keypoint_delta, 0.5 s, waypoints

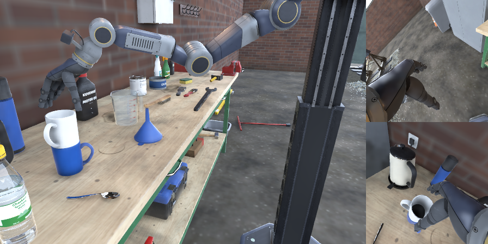R -346 210 660, -6 96 -27, -97 0 24, 96, tips 16 -12 123, 21 105 124, 4 106 125, -13 107 121, -28 104 102. L 332 83 410, 0 100 0, 32 0 95, 96, tips 15 12 123, 21 -106 124, 4 -106 125, -13 -107 122, -28 -104 102. Camera 422, 0 36 93, 100 -1 0

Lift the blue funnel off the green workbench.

R566475568503505519505505524t499500500i500501500m500500500r500500500l500500501 L500500501501500499500499499
